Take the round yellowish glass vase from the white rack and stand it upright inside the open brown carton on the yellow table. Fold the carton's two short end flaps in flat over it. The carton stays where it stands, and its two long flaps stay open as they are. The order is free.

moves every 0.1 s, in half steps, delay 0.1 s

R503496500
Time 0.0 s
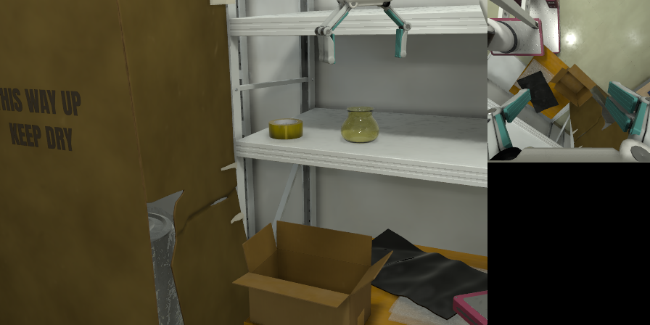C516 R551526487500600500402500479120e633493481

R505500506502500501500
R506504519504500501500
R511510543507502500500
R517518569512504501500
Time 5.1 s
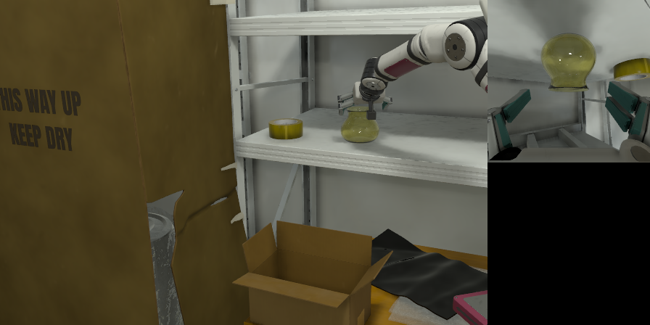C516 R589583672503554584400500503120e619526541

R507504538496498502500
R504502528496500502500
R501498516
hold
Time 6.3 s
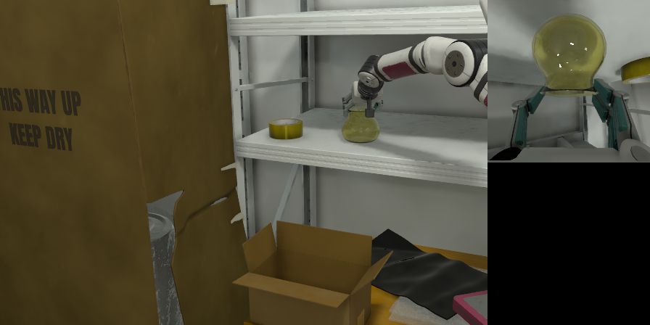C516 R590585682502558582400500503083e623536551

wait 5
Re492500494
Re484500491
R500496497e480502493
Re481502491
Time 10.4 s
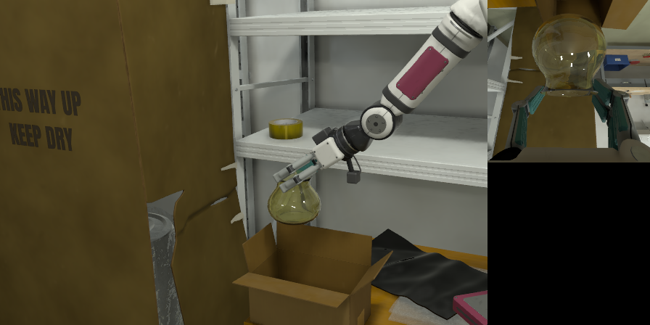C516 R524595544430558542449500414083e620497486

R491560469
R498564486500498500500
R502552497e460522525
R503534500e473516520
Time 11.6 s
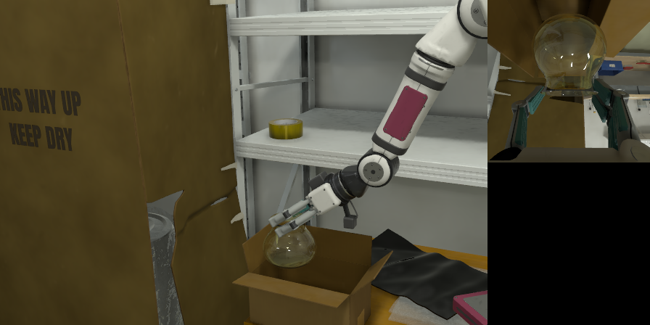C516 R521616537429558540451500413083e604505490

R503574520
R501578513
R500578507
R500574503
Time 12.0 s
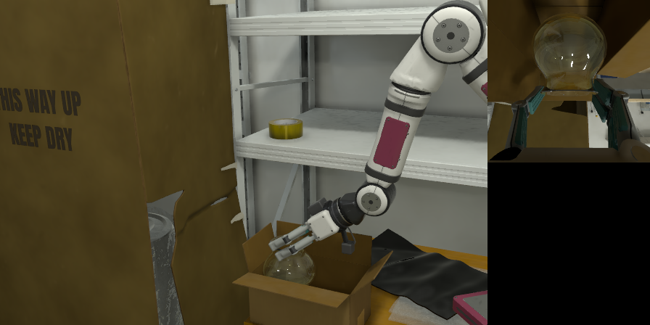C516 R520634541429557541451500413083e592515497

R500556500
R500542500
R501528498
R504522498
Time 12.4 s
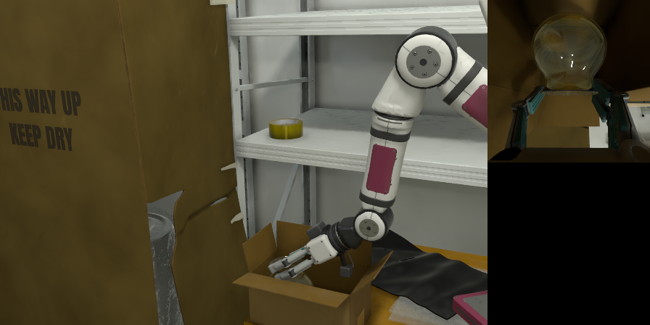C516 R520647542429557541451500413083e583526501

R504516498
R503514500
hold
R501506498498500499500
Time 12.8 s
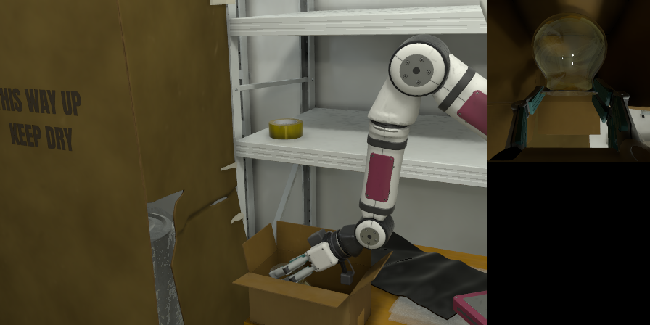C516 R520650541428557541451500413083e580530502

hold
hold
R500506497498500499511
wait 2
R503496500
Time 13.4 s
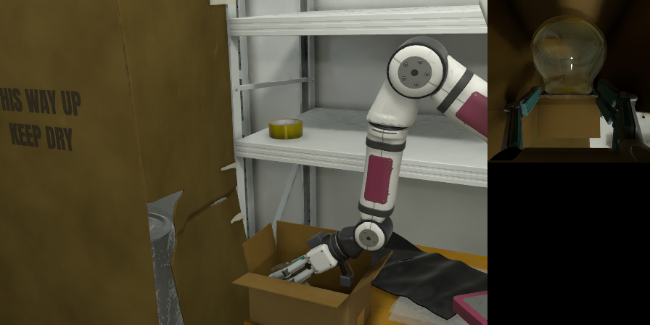C516 R520652541429557541451500413094e579531502

hold
hold
hold
R501482498
R501466498500500500496
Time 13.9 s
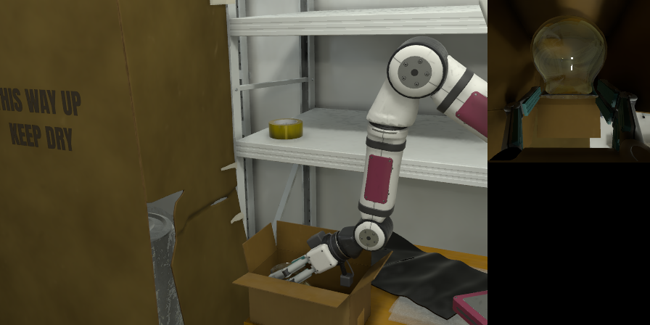C516 R520651541429557540451500413094e579531503

R499444502500500497500
R495428504496500492484
R485422507490500483500
R479426512484500474478
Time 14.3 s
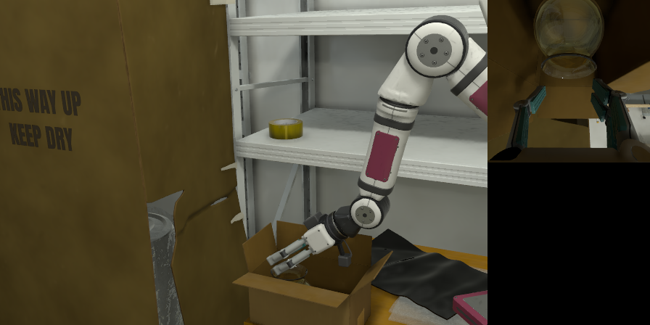C516 R519641542430560540451500413079e587522500

R475424514481500469500
R474424516481500469477
R471434516481500469500
R466444520482500467478
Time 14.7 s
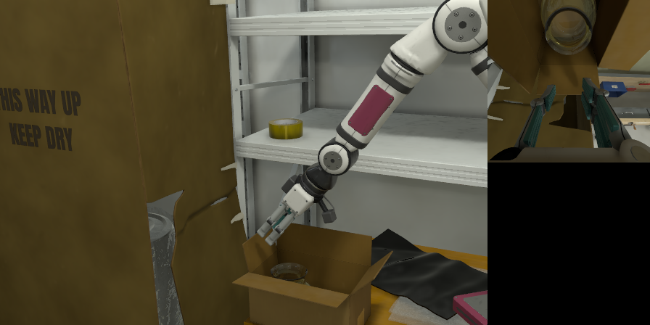C516 R512624546447580530450500413040e597512498

R458462524482500467500
R453486527484500471491
R457514525487500481500
R464532518493500490500
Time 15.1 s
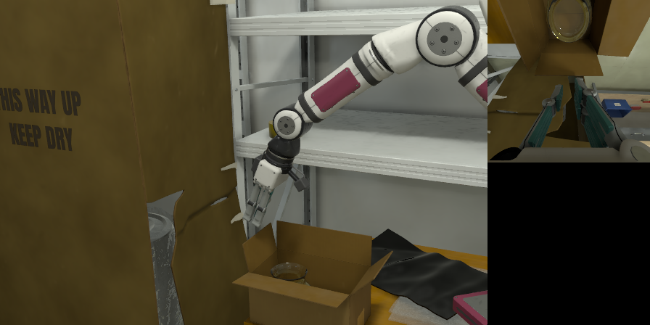C516 R502619552467593519450500413020e592517502

R474540516
R484538508
R509520494
R531500481
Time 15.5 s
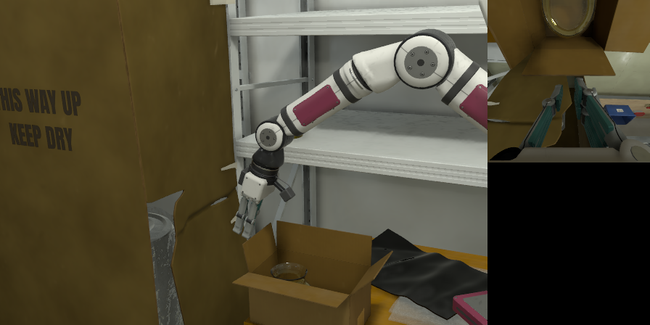C516 R497628554470594517450500413020e584527507

R551494471
R562498466
R562512466
R555528468
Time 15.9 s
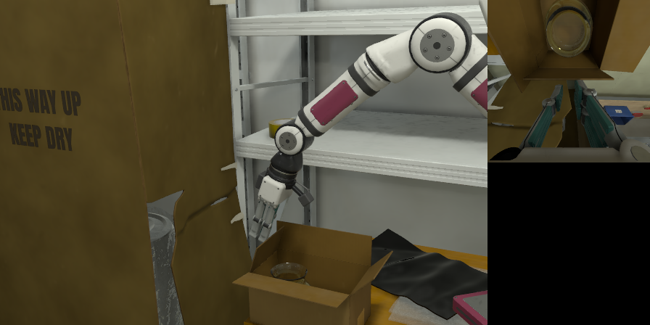C516 R508628548469594517450500413020e590520504

R542540476
R527542483
R517536490
R509524494
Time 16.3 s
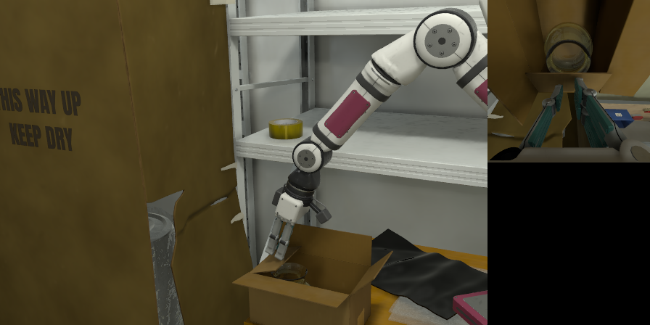C516 R516637544470594517450500413020e591518503

R507512498
hold
hold
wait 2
R505484496500500497500
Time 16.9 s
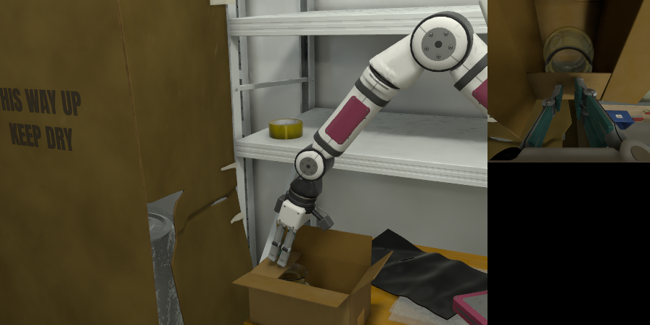C516 R517640543470594517450500413020e590520503

R513470492
R534458480498500496500
R555454468495500494500
R575460455494500491500
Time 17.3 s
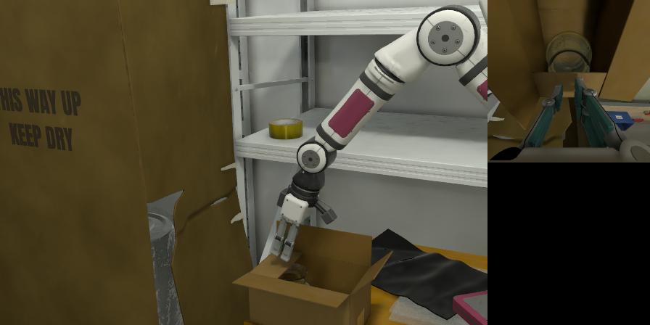C516 R519637542471594517450500413020e593516501

R589474449495500489500
R597480445495500489500
R598480443493500490500
R597480445493500490500
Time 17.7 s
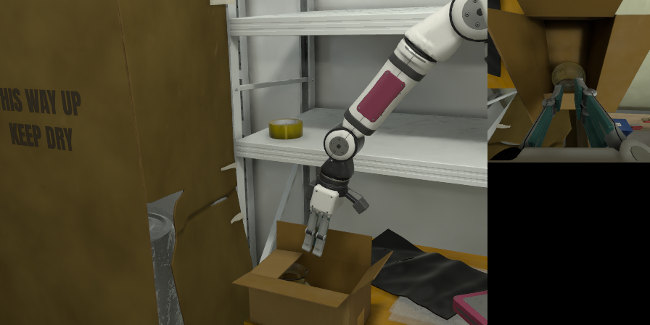C516 R538629531478597513450500413020e605506495

R597480445494500488500
R598484443494500488500
R598488443494500488500
R591496447494500491500
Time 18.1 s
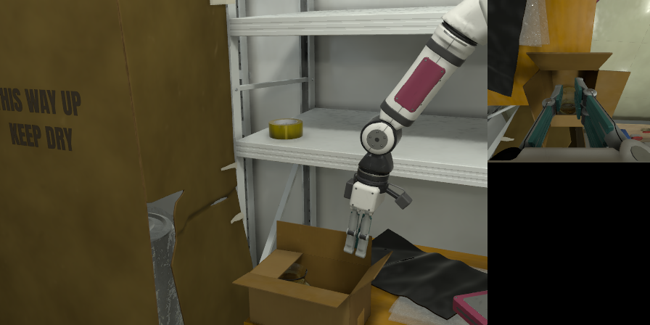C516 R559626519485599508450500413020e620498489

R583506451494500491500
R560522465496500492500
R533538482
R509548494498500496500
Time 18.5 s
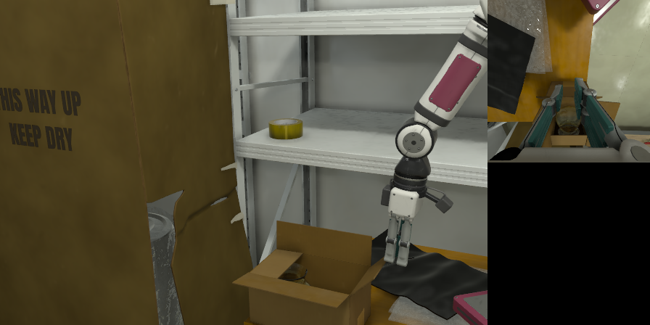C516 R576628510491599505450500413020e628495485

R496544502
R483514510
R472482514
R459466522
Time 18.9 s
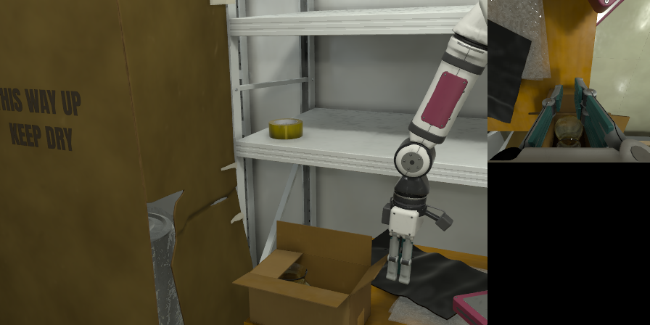C516 R576636510493600504450500413020e619498489

R449466529
R440478535
R437490536
R436500537
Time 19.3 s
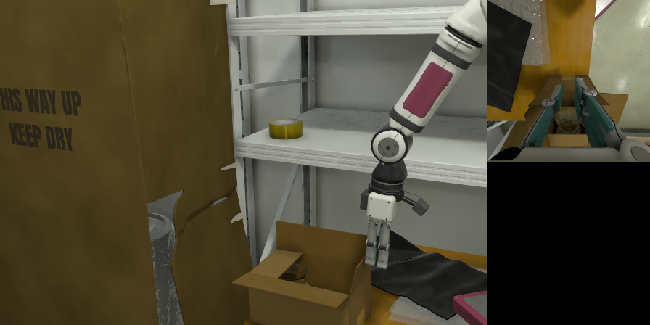C516 R565630516493600504450500413020e617499490

R437504536
R437510536
R441516534
R451528526
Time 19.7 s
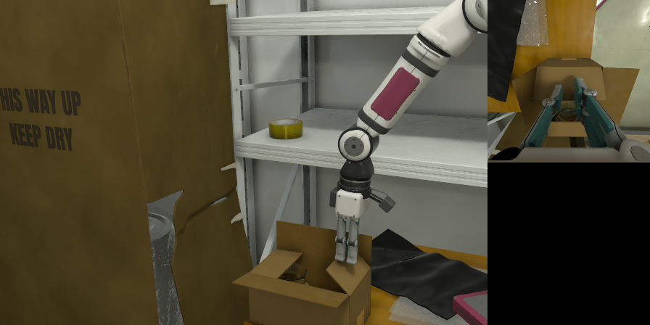C516 R550632524493600504450500413020e607505495

R467538518
R482536511
R492524504
R498510499
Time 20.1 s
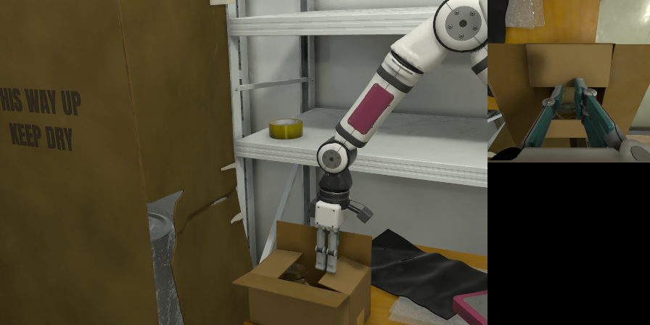C516 R542639529493600504450500413020e598512500

hold
R503496500
hold
hold
hold
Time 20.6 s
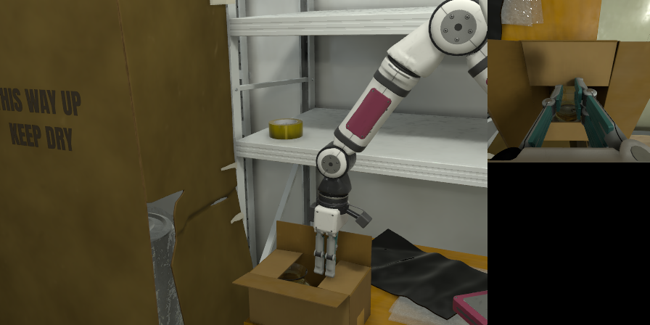C516 R542641529493600504450500413020e597513501

R504486498
R505472496
R506450495
R509432494500500500515
R518416489
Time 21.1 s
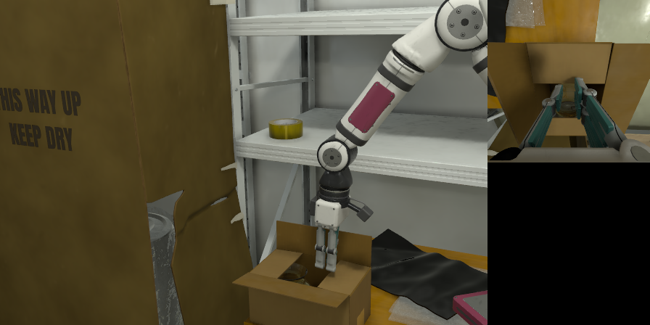C516 R542636529493600504450500413020e600510499

R529410484500500500540
R538412478500498500540
R546418474500500500540
R547428473500500500536
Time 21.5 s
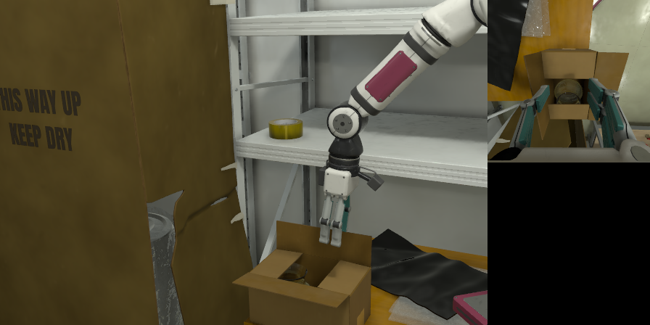C516 R547618526492600505451500413073e614501493

R542438476498500499536
R530456482
R520474490
R509486494
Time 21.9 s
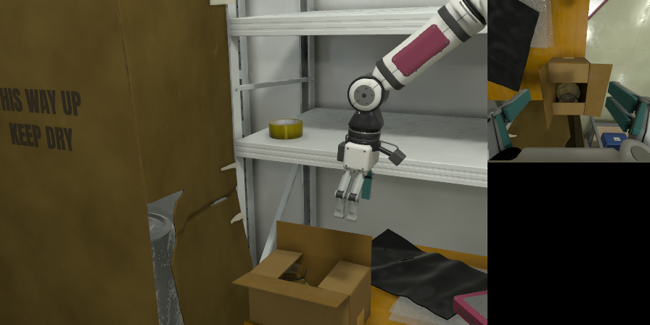C516 R556605521492600504451500413120e627495487

hold
hold
hold
hold
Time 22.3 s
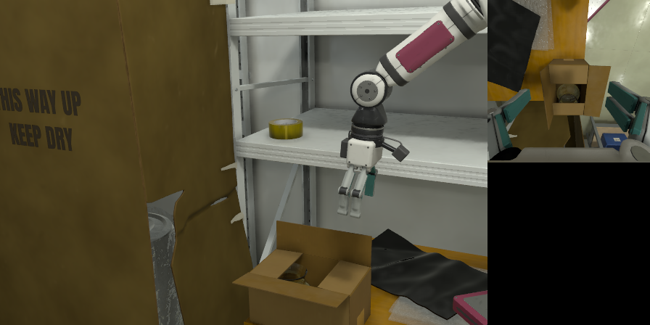C516 R557604521492600504451500413120e628495486

hold
hold
hold
hold
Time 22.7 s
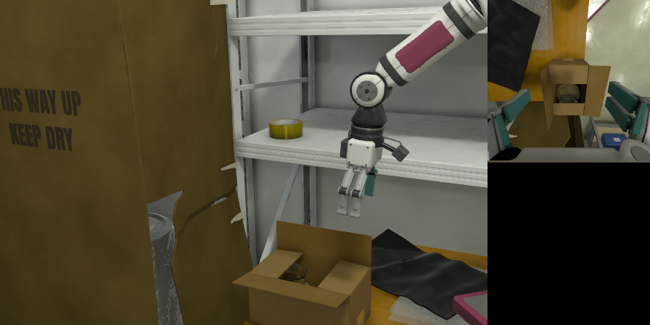C516 R557604521492600504451500413120e628495486

hold
hold
hold
hold
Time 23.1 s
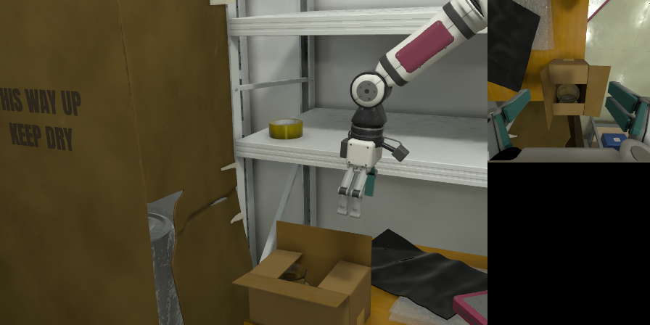C516 R557604521493600504451500413120e628495486

done
